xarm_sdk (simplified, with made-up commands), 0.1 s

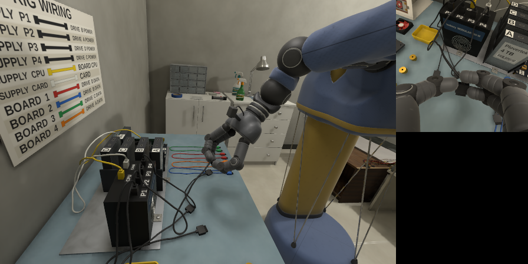R 371 -817 949, 19 -62 -76, -93 -36 5, 8, tips 0 -18 158, 15 5 158, -15 20 160. Base. Camera 787 -902 1231, -91 9 -41, 7 100 7
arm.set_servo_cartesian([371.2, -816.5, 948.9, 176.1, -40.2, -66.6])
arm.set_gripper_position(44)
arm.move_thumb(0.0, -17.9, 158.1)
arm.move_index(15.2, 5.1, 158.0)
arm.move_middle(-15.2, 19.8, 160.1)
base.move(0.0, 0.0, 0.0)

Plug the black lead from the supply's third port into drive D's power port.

arm.set_servo_cartesian([352.5, -831.1, 967.5, 173.8, -49.2, -68.0])
arm.set_gripper_position(0)
arm.move_thumb(0.0, -5.5, 150.7)
arm.move_index(15.2, -0.7, 153.9)
arm.move_middle(-15.2, 6.6, 154.2)
